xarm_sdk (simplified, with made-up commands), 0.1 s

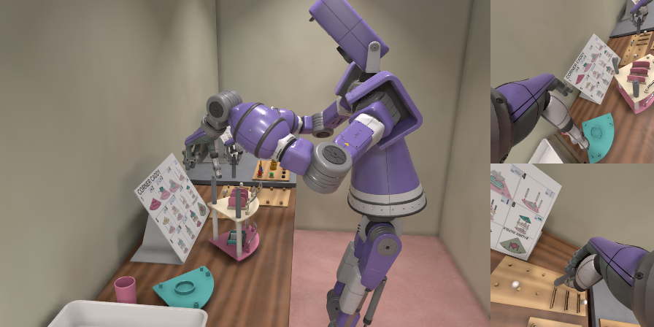R 507 -334 980, 0 -1 -100, 98 -22 1, 9, tips 15 33 124, 24 55 125, 7 59 125, -10 42 56. L 477 317 1172, 0 0 -100, -82 57 0, 96, tips 15 12 123, 24 -105 124, 6 -106 125, -10 -41 66. Base. Camera 202 1408 1566, 14 -94 -32, -99 -14 -1
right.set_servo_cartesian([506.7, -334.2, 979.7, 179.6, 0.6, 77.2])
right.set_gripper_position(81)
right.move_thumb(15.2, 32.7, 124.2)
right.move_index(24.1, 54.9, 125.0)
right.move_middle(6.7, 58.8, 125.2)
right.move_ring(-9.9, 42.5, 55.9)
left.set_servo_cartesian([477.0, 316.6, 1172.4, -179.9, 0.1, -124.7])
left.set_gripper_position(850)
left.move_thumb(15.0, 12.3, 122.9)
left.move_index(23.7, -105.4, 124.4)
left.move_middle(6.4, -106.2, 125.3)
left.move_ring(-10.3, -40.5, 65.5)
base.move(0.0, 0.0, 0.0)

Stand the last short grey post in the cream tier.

right.set_servo_cartesian([487.2, -278.2, 999.5, 180.2, 0.1, 83.1])
right.set_gripper_position(0)
right.move_thumb(15.9, 44.9, 120.7)
right.move_index(22.0, 49.0, 123.2)
right.move_middle(6.2, 52.3, 122.6)
right.move_ring(-9.9, 42.2, 56.0)
left.set_servo_cartesian([477.3, 316.5, 1172.5, -179.9, 0.1, -124.7])
left.move_thumb(15.0, 12.4, 123.3)
left.move_index(23.7, -106.0, 124.5)
left.move_middle(6.4, -106.3, 125.3)
left.move_ring(-10.4, -40.5, 65.6)
base.move(-0.1, 0.1, 0.0)
